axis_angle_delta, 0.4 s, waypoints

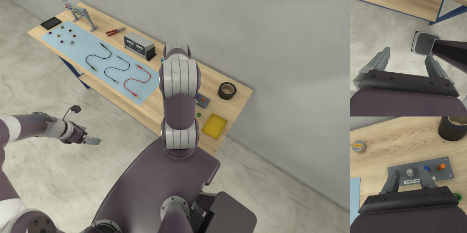R 246 -581 85, 1 -70 -71, -100 0 -1, 52. L 419 -4 232, -5 -24 -97, -100 -3 6, 94. Camera -21 -53 881, 26 -35 -90, -81 -59 0

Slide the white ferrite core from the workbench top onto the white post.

right position: -0.1 3.9 4.2; rotation: 0.02 0.23 -0.97 0.6; gripper: 9.4
left position: 0.0 0.0 0.0; rotation: -0.68 -0.73 0.13 0.2
